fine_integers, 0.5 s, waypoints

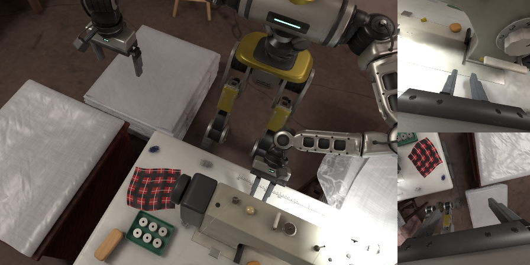R 393 -376 320, 0 0 -100, 0 -100 0, 110. L 485 129 55, 69 2 -72, 3 -100 0, 30. Camera 802 13 926, -45 -15 -88, -41 91 5
39334,-37571,32005,-31412,3,0,11000,48481,12851,5533,-29021,-367,-11726,3028

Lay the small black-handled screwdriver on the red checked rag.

39327,-37584,31998,-31414,2,1,11000,48916,13107,4816,-28911,-396,-11972,3028
